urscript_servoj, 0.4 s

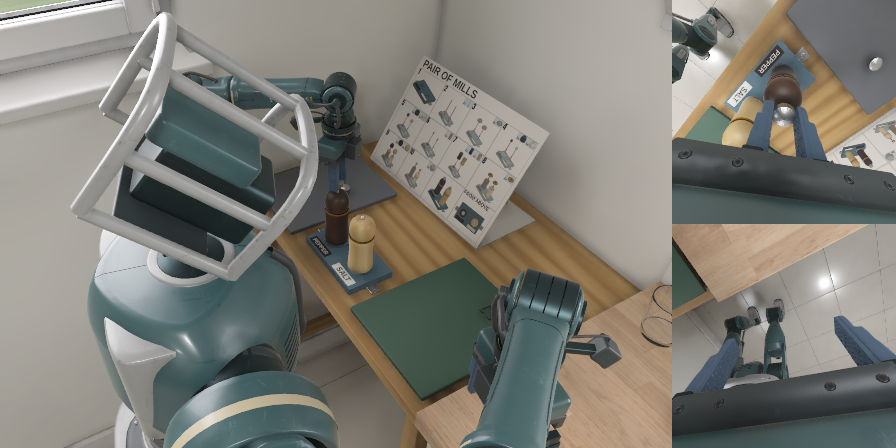R joints -14 130 36 122 -49 82 -133, 333 -250 325, 0 0 -100, 0 -100 0, 110. L joints 87 87 -81 113 -88 95 159, 362 426 185, 0 0 -100, 72 69 0, 24. Torso joints 447. Base. Camera 15 -558 977, 25 71 -66, 95 -32 2
servoj([-0.2520, 2.2738, 0.6231, 2.1274, -0.8520, 1.4333, -2.3224]) # right
rq_move(0) # right
servoj([1.5137, 1.5255, -1.4099, 1.9750, -1.5353, 1.6665, 2.7816]) # left
rq_move(200) # left
set_torso([0.447])
set_base([0.000, 0.000, 0.0000])

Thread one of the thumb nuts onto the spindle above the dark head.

servoj([-0.2533, 2.2752, 0.6238, 2.1265, -0.8516, 1.4328, -2.3224]) # right
servoj([1.4922, 1.5273, -1.4228, 1.9758, -1.5487, 1.6362, 2.7792]) # left
rq_move(254) # left
set_base([0.000, 0.000, 0.0001])
